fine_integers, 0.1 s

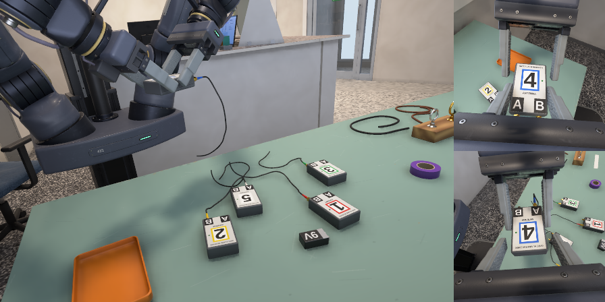R 506 0 279, -16 73 -66, 98 21 0, 74. L 497 41 281, 15 -71 -68, -98 -21 0, 54. Camera 1022 -207 362, -76 52 -40, 59 80 -9
50559,29,27901,-15056,-18649,-6781,7443,49666,4084,28149,19390,-15742,8411,5442

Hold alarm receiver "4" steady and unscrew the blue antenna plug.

50540,110,27820,-15056,-18653,-6789,7443,49678,4076,28163,19388,-15741,8417,4475
